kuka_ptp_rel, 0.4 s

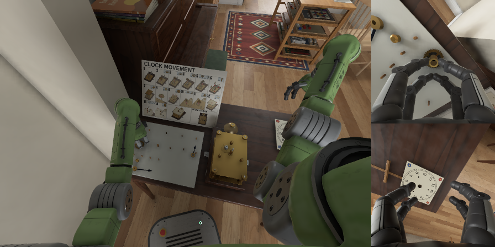R joints 46 29 63 17 55 -141 9, 461 -594 204, 0 0 -100, 100 0 0, 69, tips 18 -43 146, 18 43 147, -18 43 147, -18 -43 147. L joints -11 -1 49 58 49 -133 -101, 523 113 31, 0 0 -100, 94 33 0, 14, tips 18 16 146, 18 -14 146, -18 -5 146, -18 6 146. Torso joints 687. Base. Camera 104 -18 742, 55 -12 -82, -21 -98 0

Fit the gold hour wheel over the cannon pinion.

R: GRIP(69.5)
L: PTP_REL {A1 -0.07, A2 -0.69, A3 3.27, A4 -0.64, A5 2.41, A6 -3.47, A7 2.48}
L: GRIP(0.1)
L: SET_thumb({thumb_x 0.0, thumb_y -1.5, thumb_z -1.3})
L: SET_index({index_x 0.0, index_y 1.1, index_z -0.7})
L: SET_middle({middle_x 0.0, middle_y 1.4, middle_z -1.1})
L: SET_ring({ring_x 0.0, ring_y -0.8, ring_z -1.1})
